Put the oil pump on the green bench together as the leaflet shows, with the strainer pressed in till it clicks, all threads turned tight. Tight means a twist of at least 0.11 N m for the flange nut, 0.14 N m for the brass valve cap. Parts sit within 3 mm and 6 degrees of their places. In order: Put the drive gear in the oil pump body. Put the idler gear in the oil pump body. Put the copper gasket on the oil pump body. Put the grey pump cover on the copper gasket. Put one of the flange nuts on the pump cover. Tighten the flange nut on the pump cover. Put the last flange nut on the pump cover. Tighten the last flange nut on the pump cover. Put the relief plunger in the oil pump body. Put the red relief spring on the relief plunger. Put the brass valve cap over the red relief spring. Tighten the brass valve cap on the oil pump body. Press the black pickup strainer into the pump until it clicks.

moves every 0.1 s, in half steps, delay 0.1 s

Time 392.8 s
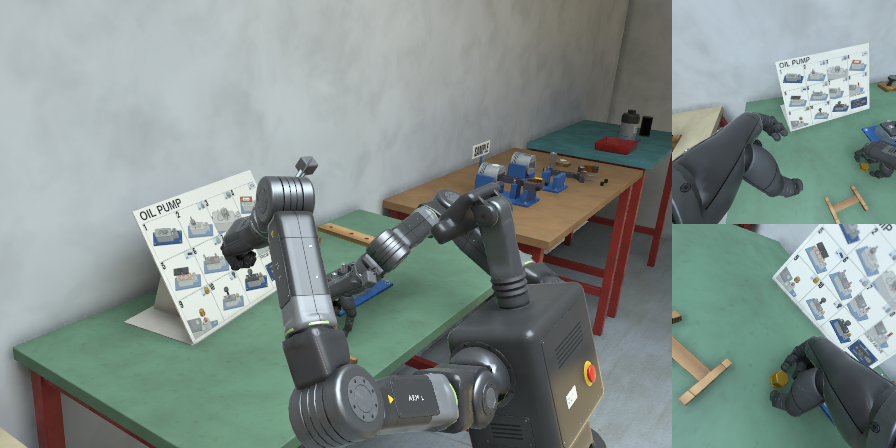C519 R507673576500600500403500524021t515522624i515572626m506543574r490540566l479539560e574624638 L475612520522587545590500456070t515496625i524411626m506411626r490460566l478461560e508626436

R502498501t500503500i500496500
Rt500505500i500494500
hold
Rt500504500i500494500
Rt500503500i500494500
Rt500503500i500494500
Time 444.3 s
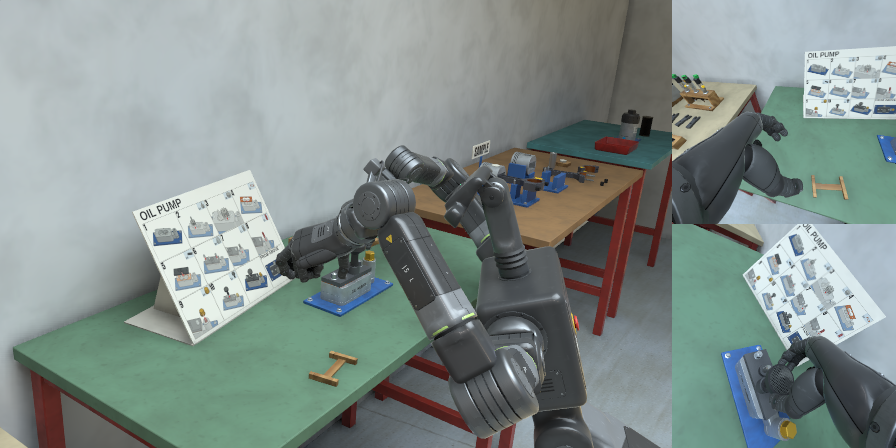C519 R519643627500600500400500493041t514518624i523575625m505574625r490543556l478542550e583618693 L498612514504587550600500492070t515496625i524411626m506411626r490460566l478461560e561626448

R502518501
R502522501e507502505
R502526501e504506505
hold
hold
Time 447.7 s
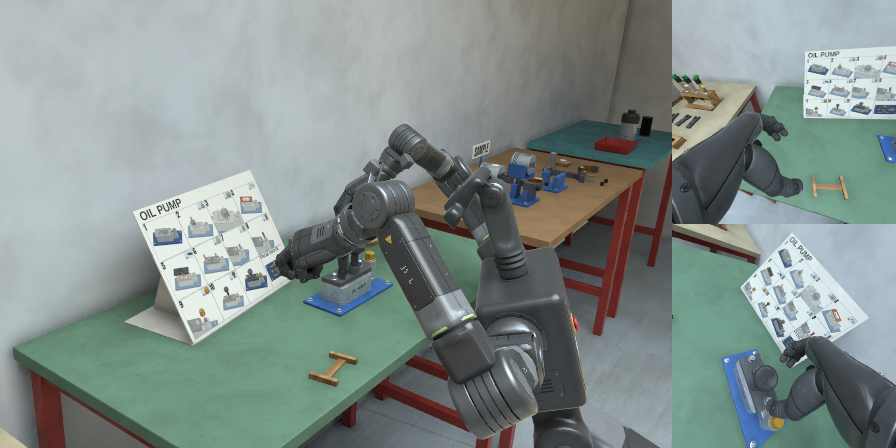C519 R522629632501599489400500493060t515509624i523585626m506584625r490541562l478540556e588617694 L498612514504587550600500492070t515496625i524411626m506411626r490460566l478461560e561626448

R534456559464500499500r500500502
R535458554465500497500r500500502
R529466545471500496500l501500502
R523474533480500498500r500499501
R513486516488500499500r500499501
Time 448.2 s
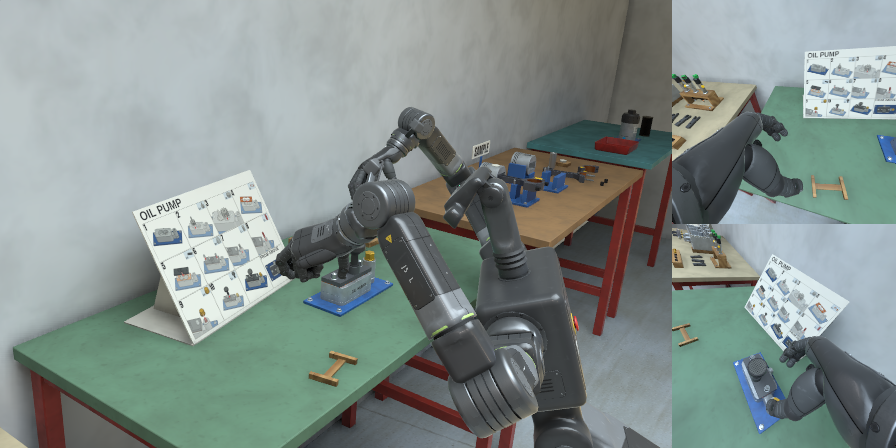C519 R530619644503592461400500493060t515509624i523585626m506584625r490541565l479539558e599626702 L498612515504587550600500492070t515496625i524411626m506411626r490460566l478461560e561626448

R505494506
hold
hold
hold
hold
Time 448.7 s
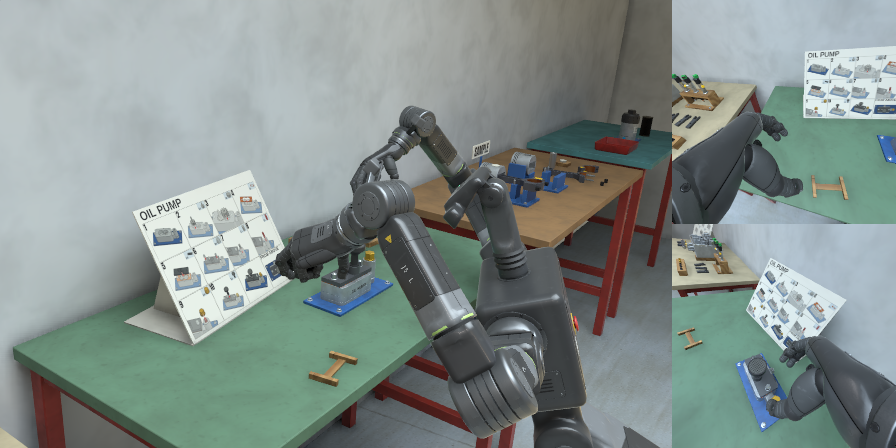C519 R531618645504591458400501493060t515509624i523585626m506584625r490540566l479539559e600627703 L498612514504587550600500492070t515496625i524411626m506411626r490460566l478461560e561626448

hold
hold
hold
hold
hold
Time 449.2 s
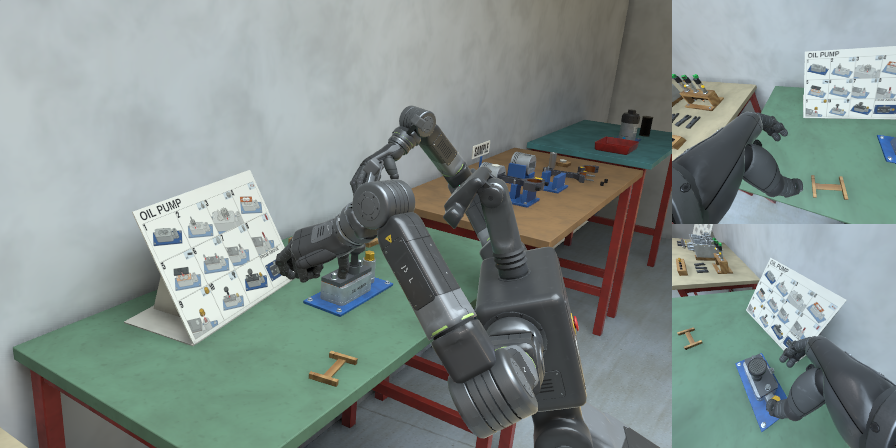C519 R531618645504591458400501493060t515509624i523585626m506584625r490540566l479539559e600627703 L498612515504587550600500492070t515496625i524411626m506411626r490460566l478461560e561626448

done
